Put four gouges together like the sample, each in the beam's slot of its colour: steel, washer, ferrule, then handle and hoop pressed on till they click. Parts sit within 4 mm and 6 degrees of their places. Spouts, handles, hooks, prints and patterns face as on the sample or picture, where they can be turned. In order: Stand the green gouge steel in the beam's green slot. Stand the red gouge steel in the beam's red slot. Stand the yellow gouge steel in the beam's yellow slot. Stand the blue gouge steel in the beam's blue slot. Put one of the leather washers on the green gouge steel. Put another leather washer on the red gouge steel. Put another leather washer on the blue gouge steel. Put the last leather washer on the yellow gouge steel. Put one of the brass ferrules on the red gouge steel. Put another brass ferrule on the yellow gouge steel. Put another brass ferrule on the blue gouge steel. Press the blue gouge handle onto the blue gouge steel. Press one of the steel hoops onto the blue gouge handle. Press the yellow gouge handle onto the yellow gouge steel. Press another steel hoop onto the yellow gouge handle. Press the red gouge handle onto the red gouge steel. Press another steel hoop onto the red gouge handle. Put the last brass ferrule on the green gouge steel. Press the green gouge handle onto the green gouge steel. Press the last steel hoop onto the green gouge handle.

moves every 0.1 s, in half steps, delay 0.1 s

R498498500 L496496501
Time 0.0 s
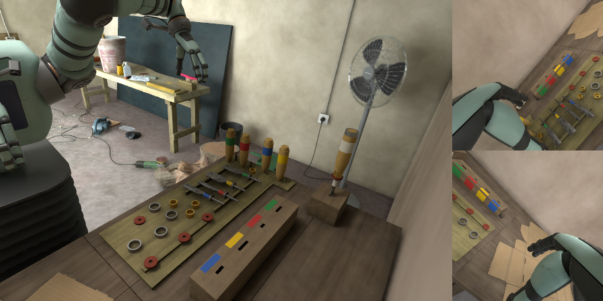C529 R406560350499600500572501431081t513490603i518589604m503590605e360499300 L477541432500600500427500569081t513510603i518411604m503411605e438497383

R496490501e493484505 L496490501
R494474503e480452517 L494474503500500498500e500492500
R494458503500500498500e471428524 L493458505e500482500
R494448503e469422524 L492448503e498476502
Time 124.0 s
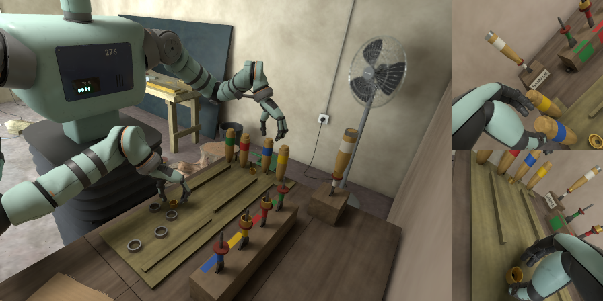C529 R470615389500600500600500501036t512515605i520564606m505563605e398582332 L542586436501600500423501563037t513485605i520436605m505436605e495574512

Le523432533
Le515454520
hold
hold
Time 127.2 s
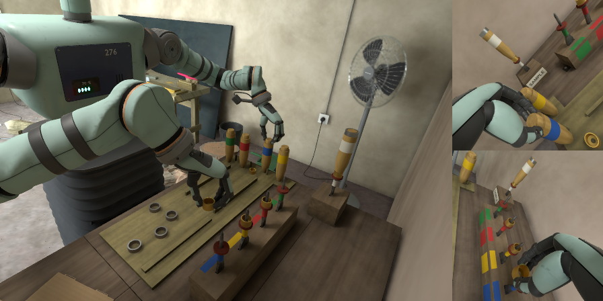C529 R498576338500600501600500501016t511525605i520552606m506553605e408553315 L541590436501600500423501563017t513476604i520447605m505447605e498563519

R515510466
R504518485
R499512496
hold
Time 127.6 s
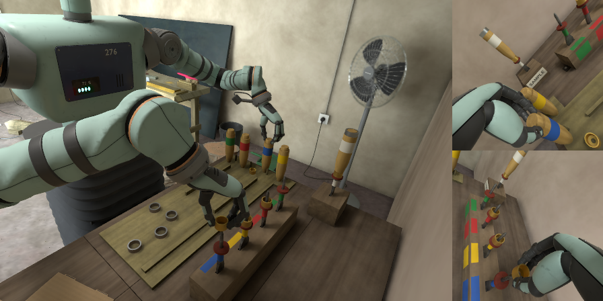C529 R503578330500600500600500501016t511525605i520552606m506553605e410553316 L541590436501600500423501563016t513476604i520447605m505447605e498563519

hold
hold
R498502500504500499500
R498504500508500499500
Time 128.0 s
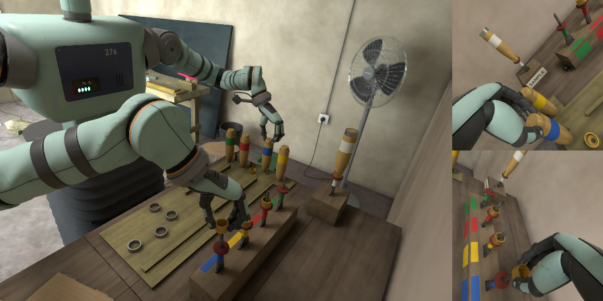C529 R503579330500600500600500501016t511525605i520552606m506553605e410553316 L541590436501600500423501563016t513476604i520447605m505447605e498563519

R498506498508502499500
R498508500
R498514500500500500500t504513496
R496520501
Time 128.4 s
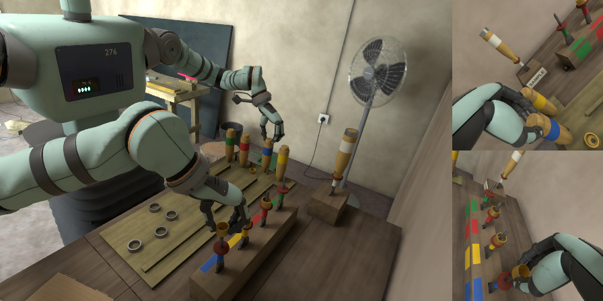C529 R504581330501600505600499501016t511525605i520552606m506553605e410555317 L541590436501600500423501563016t513476604i520447605m505447605e498563519

R496526501
R498530500
R498526500
R498516500
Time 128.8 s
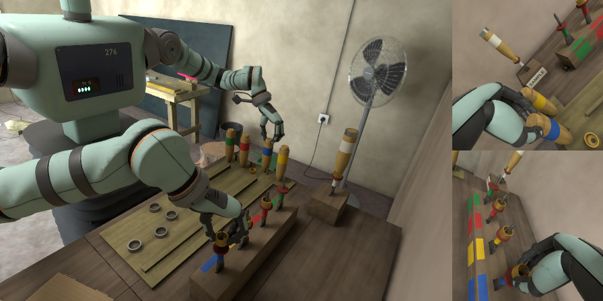C529 R504588330500600504600500501016t513525605i520552606m506553605e409558318 L541590436501600500423501563016t513476604i520447605m505447605e498563519

hold
R496498501
hold
Rt502512497
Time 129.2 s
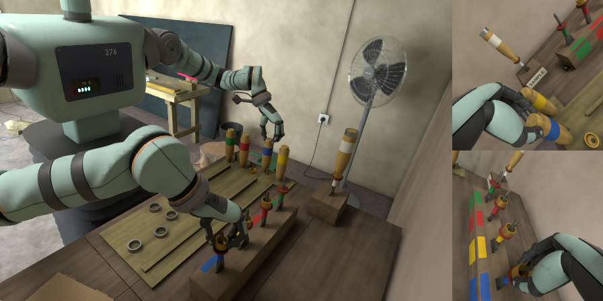C529 R504589330500600504600499501016t513525605i520552606m506553605e409559318 L541590436501600500423501563016t513476604i520447605m505447605e498563519

R498498500t501509498i499494498m500496499 L498494500
Rt500503500i500498500m500499500 L498476500
R498498500t501500500i500501500m500501500 L496454499
R496496501t501499500i500502500m500502500 L492428487500502500500
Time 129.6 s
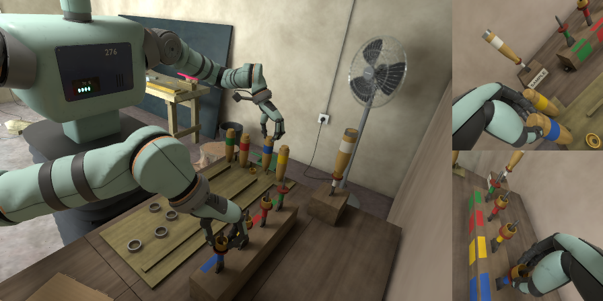C529 R504589330500600504600500501018t512523605i521553606m506554605e409559318 L541585436501600500423501563016t513476604i520447605m505447605e500559520

R496490501t501499500i500502500m500502500 L486410470
R496474499t500498500i500502500m500503500 L476412441500504502500e564444451
R494458499t500495500i499506500m500505500 L466424418500506500500i498509497m500507497e568456426
R484442504t500490499i499511499m500511500 L462434402500506500500e568468406
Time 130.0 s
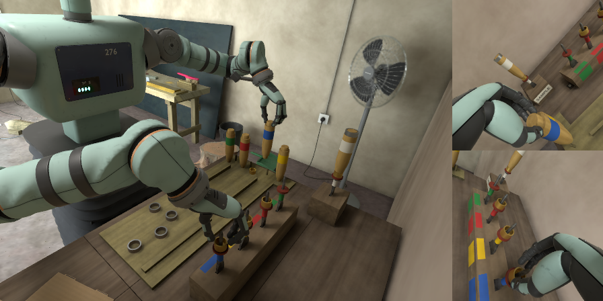C529 R503584330501600504600499501024t513521605i521556606m506557605e409557317 L536568424501600500425500566016t513476604i520447605m505447605e513547510

R467434513t500490499i499512499m500510500 L459444397500506500500e561476389
R437458529498500500500i500508499 L457450393498506500500e550480380
R409494541 L457454391498506500500e539482373
R397522545498500500500 L456458389498506500500e529482371
